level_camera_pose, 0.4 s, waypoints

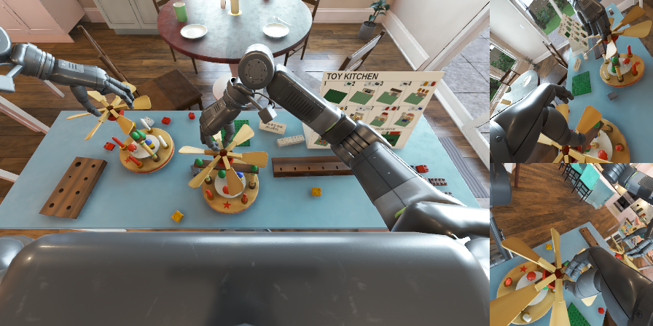R -67 414 279, 1 100 0, -93 1 -36, 10, tips 15 35 124, 24 60 125, 6 60 125, -10 40 62, -21 39 57. L -377 372 375, 0 100 1, -90 0 -43, 74, tips 15 -2 125, 24 -92 126, 6 -92 126, -10 -40 66, -21 -39 60. Base. Head 0 62. Camera 704, 0 89 47, 100 0 0
R483603320501600500407501464010t500500500i500500500m500500500r500500500l500500500 L406593344500600501410500457074t500500500i500500500m500500500r500500500l500500500 B500500500 E500500

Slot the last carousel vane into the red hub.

R483603320500600500407501464020t500495501i500504500m500504500r500500503l500500503 L406593344500600501410500457075t500501500
